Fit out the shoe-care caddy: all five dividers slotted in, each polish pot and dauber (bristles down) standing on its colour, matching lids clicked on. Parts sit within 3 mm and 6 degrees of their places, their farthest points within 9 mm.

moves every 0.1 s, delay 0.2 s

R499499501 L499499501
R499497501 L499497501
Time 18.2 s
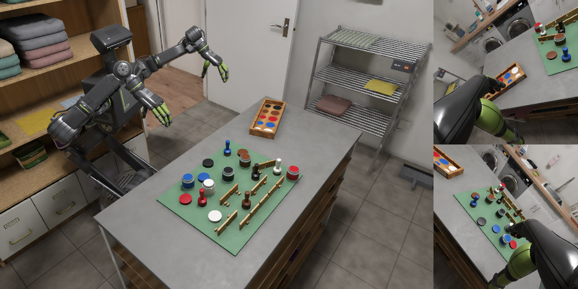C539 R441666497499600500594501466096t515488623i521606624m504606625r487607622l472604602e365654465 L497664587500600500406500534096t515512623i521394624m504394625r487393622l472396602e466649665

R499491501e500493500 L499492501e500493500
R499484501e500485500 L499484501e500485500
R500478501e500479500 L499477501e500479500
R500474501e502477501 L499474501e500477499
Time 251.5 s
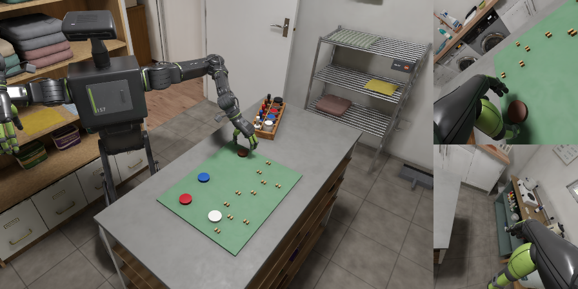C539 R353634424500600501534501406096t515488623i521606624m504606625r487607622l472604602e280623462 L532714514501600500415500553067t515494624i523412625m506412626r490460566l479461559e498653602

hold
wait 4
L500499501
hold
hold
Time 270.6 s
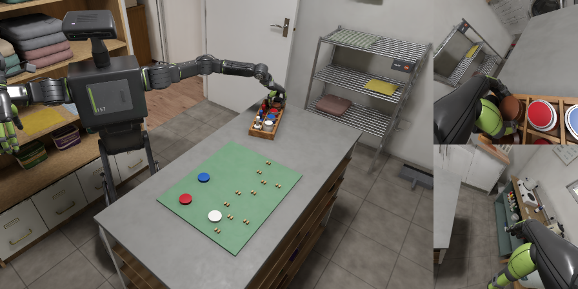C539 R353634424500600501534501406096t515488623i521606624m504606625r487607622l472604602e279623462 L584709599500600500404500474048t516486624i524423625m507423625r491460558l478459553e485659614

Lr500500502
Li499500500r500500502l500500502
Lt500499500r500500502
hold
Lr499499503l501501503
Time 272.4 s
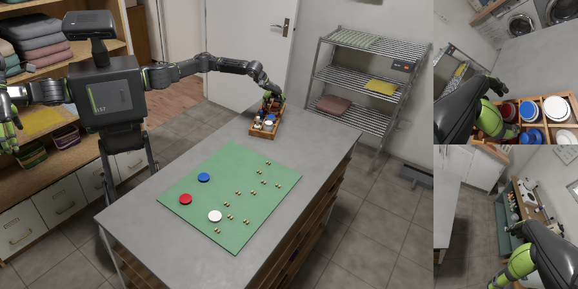C539 R353634424500600501534501406096t515488623i521606624m504606625r487607622l472604602e280622462 L572697573501600500400501498067t515494624i523412625m507412625r490460566l479460560e483657616

L474499451499513500500e506502495
L473499450499513500500
L473499451500514500500
L472499452500514501500
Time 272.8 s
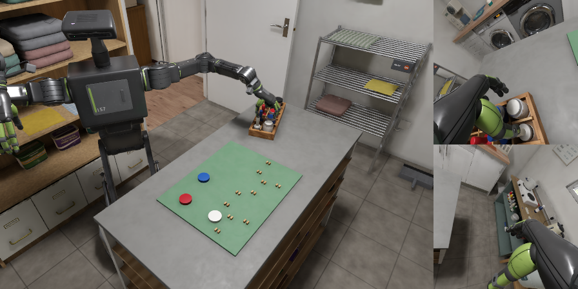C539 R353634424500600501534501406096t515488623i521606624m504606625r487607622l472604602e280622462 L561697552501600500402501518067t515494624i523412625m507412625r490460566l479460560e485656615

L471499452500514501500e515499487
L470499453500513500500
L469499454499513500500
L468500454499514500500
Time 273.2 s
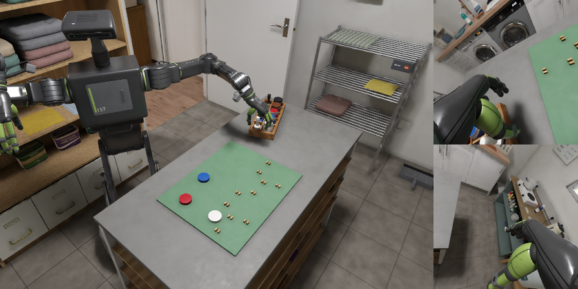C539 R353634424500600501534501406096t515488623i521606624m504606625r487607622l472604602e280622462 L548697531501600500408501538067t515494624i523412625m507412625r490460566l479460560e491655610

L468499455500514500500
L468499455500513500500e521496474
L467499455500513501500e521496474
L466499456500514500500e521493469
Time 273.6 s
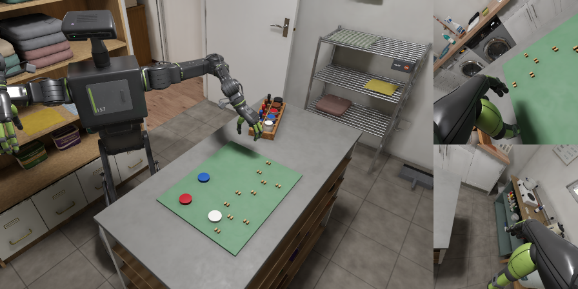C539 R353634424500600501534501406096t515488623i521606624m504606625r487607622l472604602e280623462 L534697511501600500417501556067t515494624i523412625m507412625r490460566l479460560e498652602

L465499458500514500500
L464499458499514500500
L463498458499513500500
L463499459500513500500
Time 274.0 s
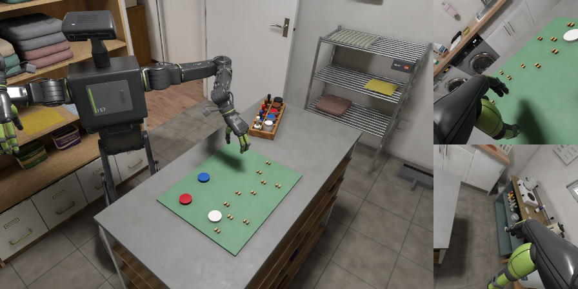C539 R353634424500600501534501406096t515488623i521606624m504606625r487607622l472604602e280623462 L519697492501600500431501572067t515494624i523412625m507412625r490460566l479460560e507650589

L463499459500514501500
L462499460500514501500
L461500461500513500500e508490454
L461501462499513500500e504487452
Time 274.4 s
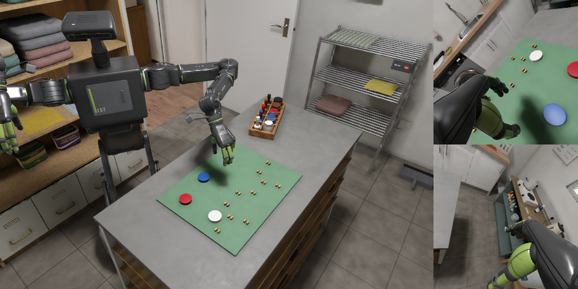C539 R353634423500600501534501406096t515488623i521606624m504606625r487607622l472604602e280623462 L503697474500600500447500585067t515494624i523412625m507412625r490460566l479460560e514646571

L460503463499513500500e501489452
L460508465500513500500e498496451
L461514466500513500500e495501452
L465519469499512500500e493504457
